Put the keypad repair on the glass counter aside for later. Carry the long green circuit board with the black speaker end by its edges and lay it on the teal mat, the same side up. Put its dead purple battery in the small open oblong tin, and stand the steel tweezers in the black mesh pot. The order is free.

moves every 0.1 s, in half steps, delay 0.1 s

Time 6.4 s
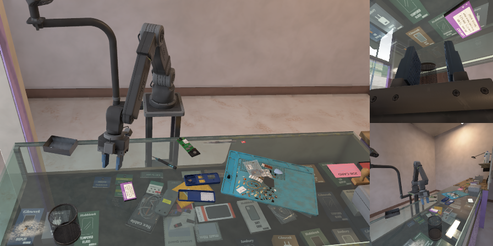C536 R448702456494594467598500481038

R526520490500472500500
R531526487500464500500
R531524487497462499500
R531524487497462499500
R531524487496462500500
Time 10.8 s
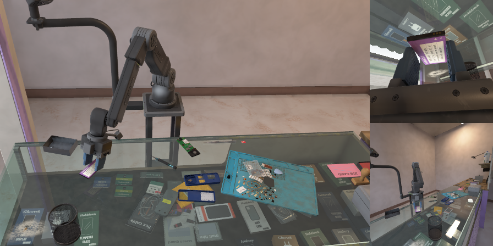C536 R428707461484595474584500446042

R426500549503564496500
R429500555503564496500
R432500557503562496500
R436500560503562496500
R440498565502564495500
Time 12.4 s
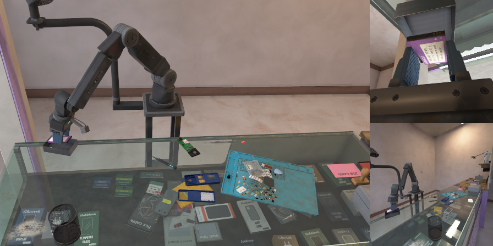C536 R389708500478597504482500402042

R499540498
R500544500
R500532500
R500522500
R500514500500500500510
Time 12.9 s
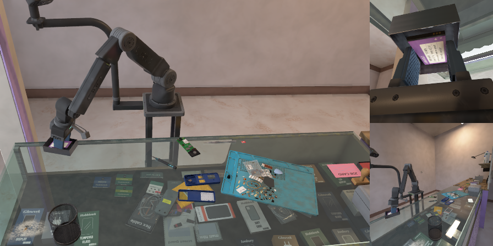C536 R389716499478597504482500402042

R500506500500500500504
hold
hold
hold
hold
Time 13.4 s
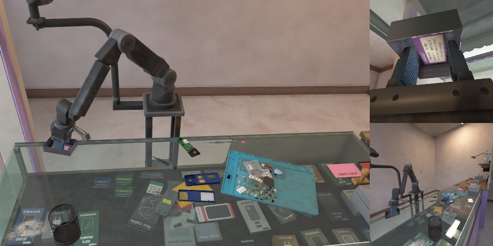C536 R389718499478597504482500402046

hold
hold
R507468501502498499515
R519436502502494499500
R548432503506480499500
R580452508513466498500
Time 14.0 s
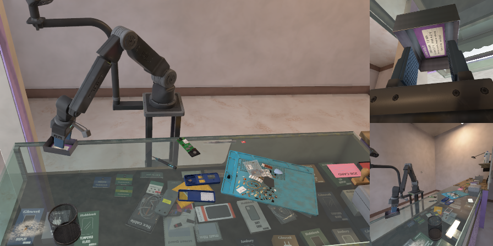C536 R391711499478597504484501401046

R603472510519452497500
R610486511522444496500
R610494511523442493500
R610498511521442492500
R613498512521442492500
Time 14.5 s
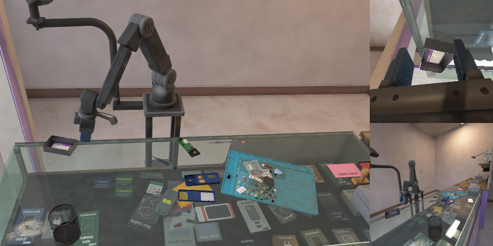C536 R416704502478597510526516405061

R613500512522442491500
R612500510522442489500
R612500510522442489500
R612500510523442489500
R610502511522442487500
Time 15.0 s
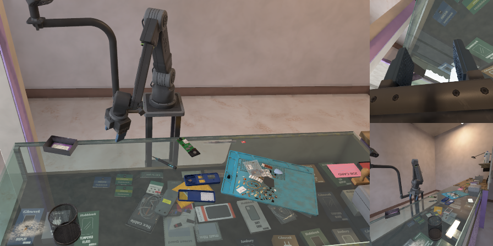C536 R445703504477596517571528435061

R612502510522444485500
R612500510522444485500
R612500510523444484500
R612500510523444482500
R614502509523444482500
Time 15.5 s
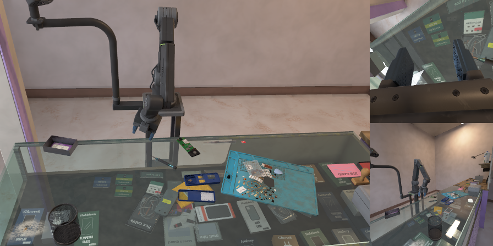C536 R473703507478594525595527485061

R614502509522444481500
R614502509522444481500
R614504509522446481500
R614512509518454482500
R605522509514464484500
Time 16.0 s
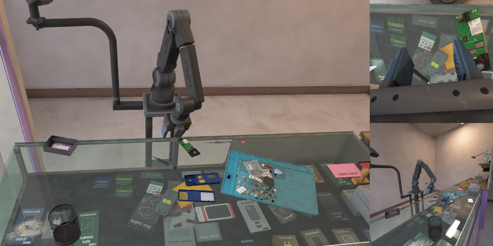C536 R502703510478592532592509537061

R571542510509480491500
R535556507
R511542504501500497500
hold
hold
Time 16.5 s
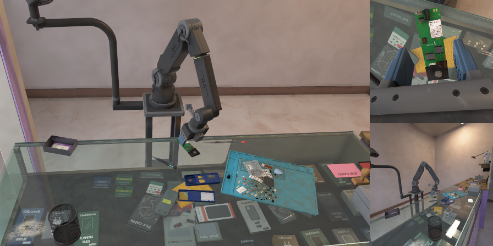C536 R518713512478591535585500553061

hold
R499516498500500500494
R499528498
R499528498
R502522499
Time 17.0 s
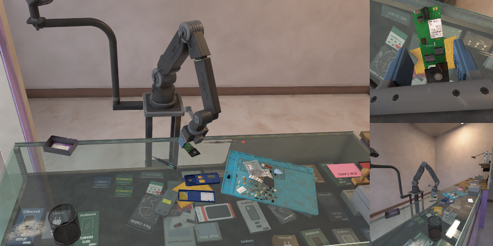C536 R517716512479591535585500553061

R502514499
R500510500
R500508500
R500506500
R500504500
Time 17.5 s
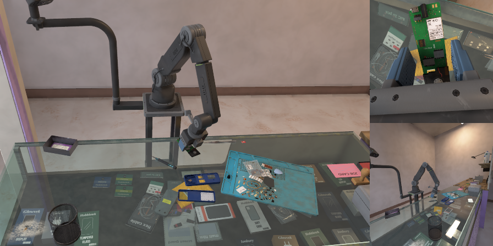C536 R518720512479591535585500553055

hold
R500504500500500500482
hold
hold
hold
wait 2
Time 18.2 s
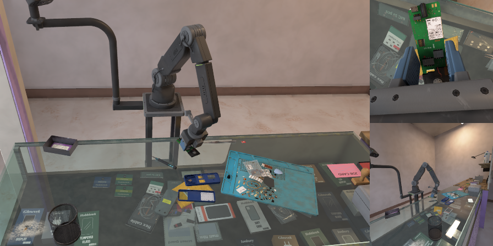C536 R518720512478591534585500553041

hold
R501504502500500500495
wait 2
R503482501
R510460497500504500500
R536448482500518500500
R563450469500534500500
R581464461500550500500
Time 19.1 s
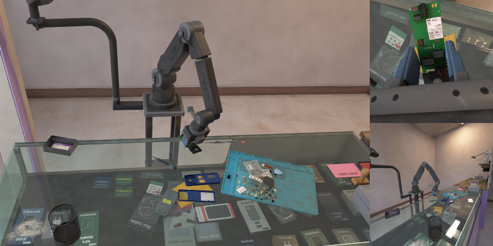C536 R521713510480592535588500548040

R587482460502558499500
R591492458502562499500
R592496455499562498500
R592498455499562498500
R592500455500562500500
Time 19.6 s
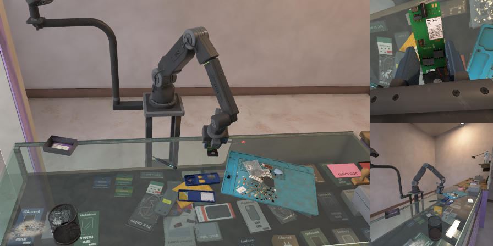C536 R543708500500591541600500500040

R593500453500562500500
R593500453499562498500
R590500452499562498500
R590500452499562498500
R592500451500562500500
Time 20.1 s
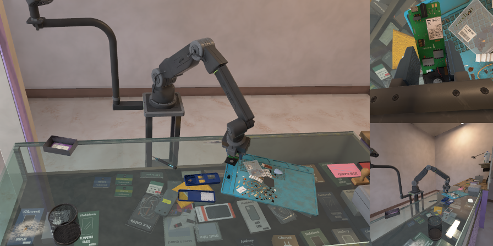C536 R567708487521591535585500447040

R592500451498562501500
R590500452497564499500
R589502450499564498500
R588502448499562498500
R589502450498562501500
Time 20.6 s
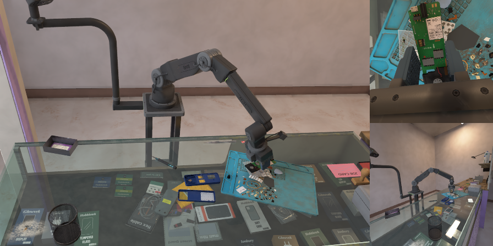C536 R590708475536591518543501410040

R587502451498562501500
R585506452499558498500
R576508456499546498500
R566512461497532499500
R549526472498520501500
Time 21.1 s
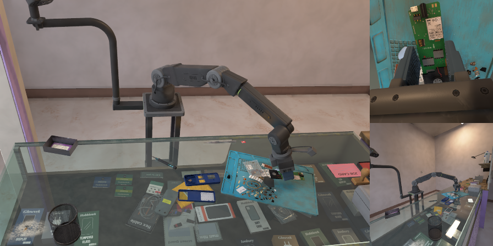C536 R612709462540591499494501400040

R529544481
R515538490
R507518496499500498500
hold
hold
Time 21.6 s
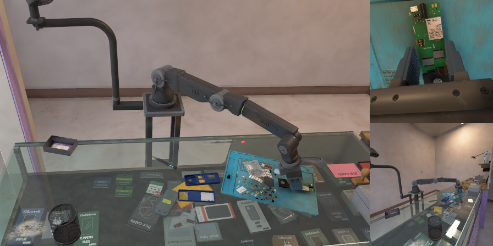C536 R620716458540591494485500401040

hold
R500506500
R500514500
R500516500
R500510500500500500512
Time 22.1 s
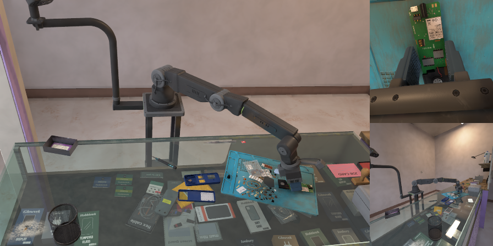C536 R620718458540591494485500401040

hold
hold
hold
hold
hold
R494472505498500501474
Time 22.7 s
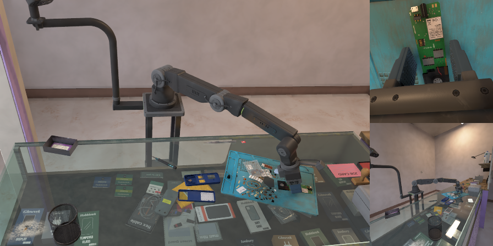C536 R620719458540591494485500401052

R487446515
R478442528499496503500
R466464543500494504500
R454478560501492506500
R443488575501490506500
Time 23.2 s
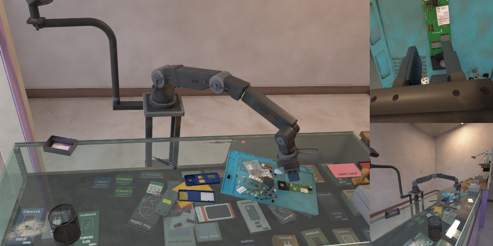C536 R615709464539592494487499401030

R433496582500488509500
R428498586500486509500
R429500588500486509500
R431502587502488508500
R431502587503488510500
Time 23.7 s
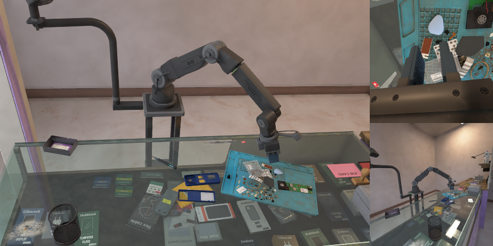C536 R599707484534594497498498400026

R429504588503486510500
R429504588502486508500
R431506587502488508500
R434508588502488508500
R435512585502490508500
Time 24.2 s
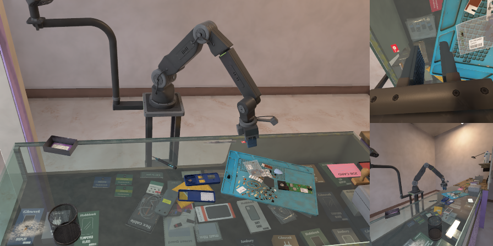C536 R581707507528596501509499400026

R447522570500494504500
R462530550
R480522528501498502500
hold
hold
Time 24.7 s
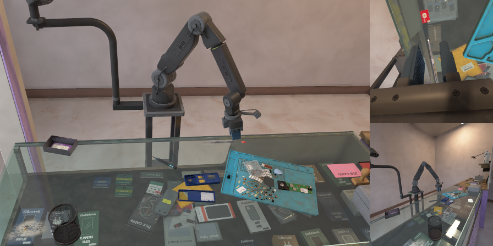C536 R569712523524597503515499401026

hold
R499518503500500500494
R499534503
R499536503
R500526500
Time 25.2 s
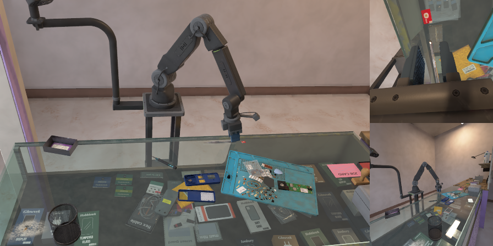C536 R569717523524597503515500401026

R500516500
R500510500
hold
hold
hold
R500500500500502500480
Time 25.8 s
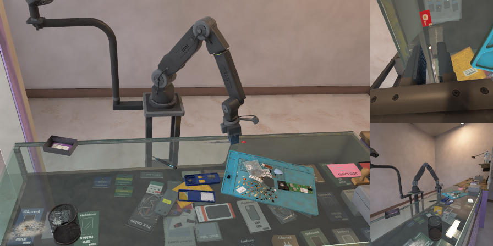C536 R569720523524597503515500401020

hold
hold
hold
hold
hold
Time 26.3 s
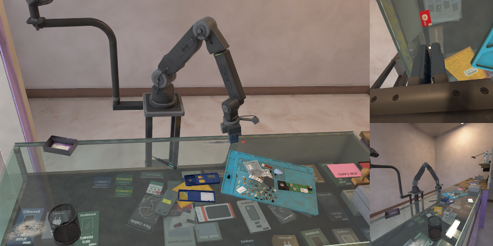C536 R569720523524597503514500401003

hold
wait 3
R497478499
R492458493502500499500
R475444477501504497500
R455442458502508495500
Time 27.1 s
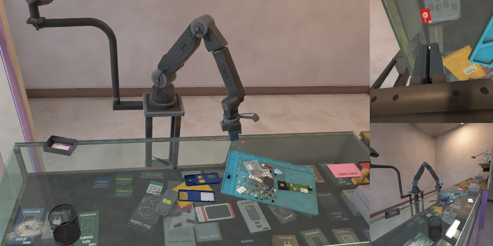C536 R569716523524597503514500401002

R439448443502514490500
R430460434500520487500
R426470430498524483500
R425472428499526480500
R424474426499528480500
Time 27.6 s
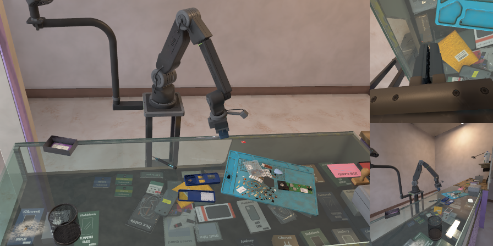C536 R553704509534594500500500400002

R424474426497528481500
R424474426496528482500
R424474426496528482500
R423474424496528482500
R424476426494528483500
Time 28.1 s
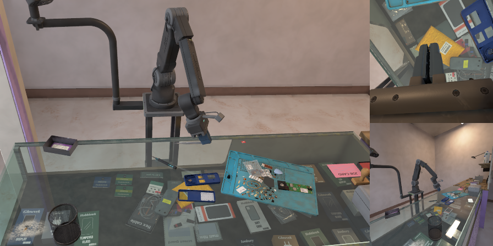C536 R533697489549586487475500403002

R424474426493528481500
R423474424491528482500
R420474423489528483500
R421474425490528485500
R421474425490528485500
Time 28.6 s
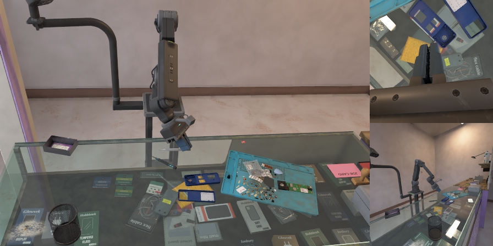C536 R513690470557576468452500413002

R421474425489528483500
R421474425488528484500
R420472423487528486500
R420474423485528487500
R418474424485528487500
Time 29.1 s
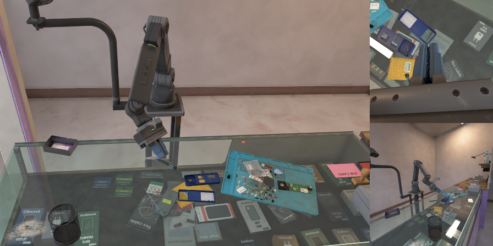C536 R492683450556564447431500427002

R419474426485528487500
R419472426485530487500
R417472425483530488500
R417472425482528491500
R417472425482528491500
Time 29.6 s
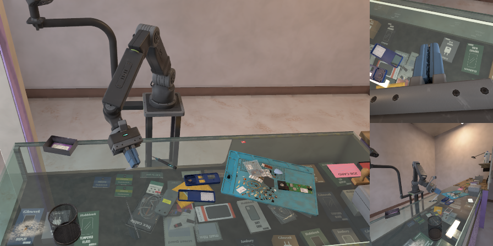C536 R470676430546549426415500447002

R418472427482528491500
R418472427480530492500
R418472427481530494500
R415474426482528495500
R416474428482526495500
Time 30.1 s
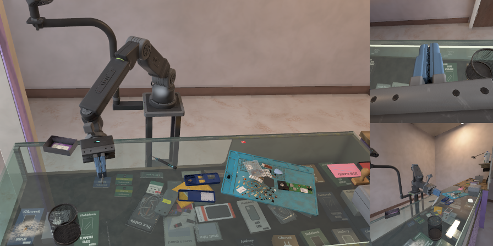C536 R448669411529532410405500470002

R418474427485520496500
R421476429488516499500
R432484438
R447492450496506500500
R468496471
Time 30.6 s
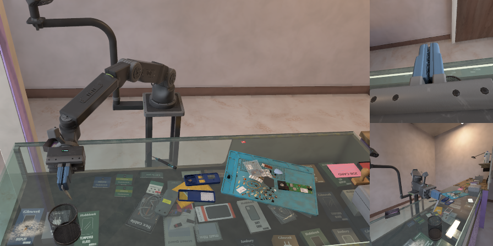C536 R428663393514521403401500485002

hold
hold
hold
hold
R502526499
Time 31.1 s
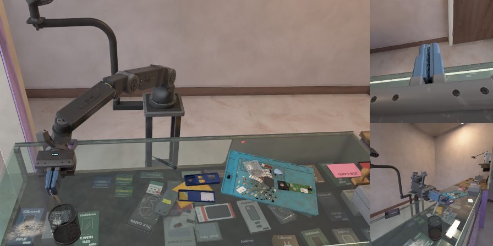C536 R423662390513520403401500487002

R504554500
R503580501
R500584500
R498582501
R500570500
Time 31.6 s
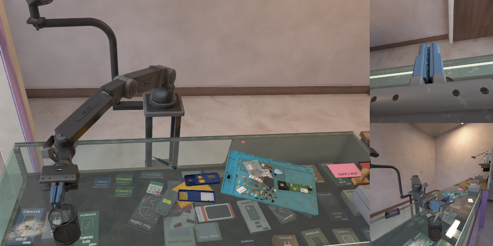C536 R424678390513520403401500487002

R500552500
R500536500
R500520500
R500512500502500499513
R500504500
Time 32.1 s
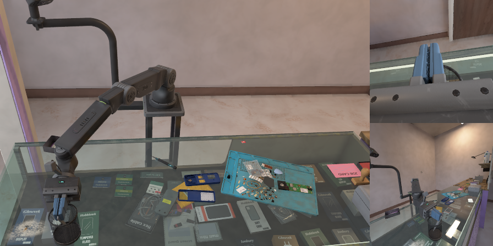C536 R424689390513520403401500487002

hold
hold
hold
hold
hold
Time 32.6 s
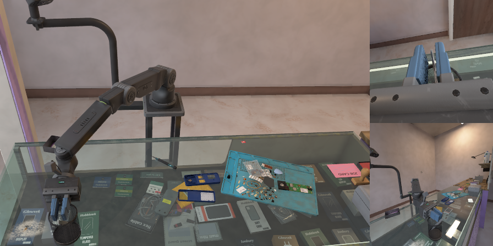C536 R424689390513521403401500487015

hold
R500484522
R498462546500500500540
R498434555498500501540
R503424552500498500540
R509428540500498500540
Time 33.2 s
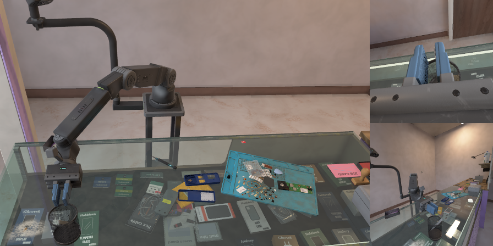C536 R424680398513521403401500487015

R507444528500500500540
R504470513500500500540
R500490504500500500540
R500500500500500500540
R499500498500500500540
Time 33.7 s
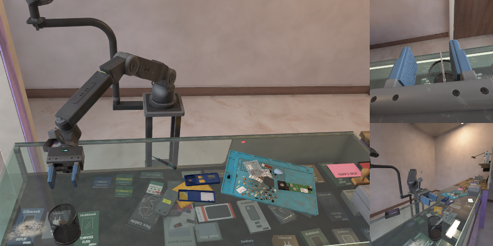C536 R425671403513521403401500486056

R500500500500500500534
R500500500
hold
hold
hold
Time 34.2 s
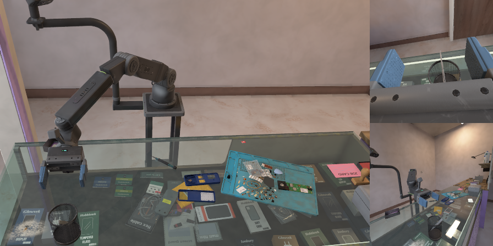C536 R425671403513521403401500486094

hold
hold
hold
hold
hold
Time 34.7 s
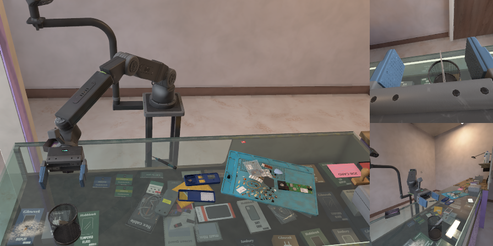C536 R425671403513521403401500486094

hold
hold
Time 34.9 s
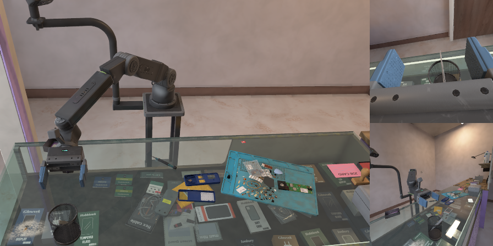C536 R425671403513521403401500486094

hold
hold
hold
hold
hold
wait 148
done
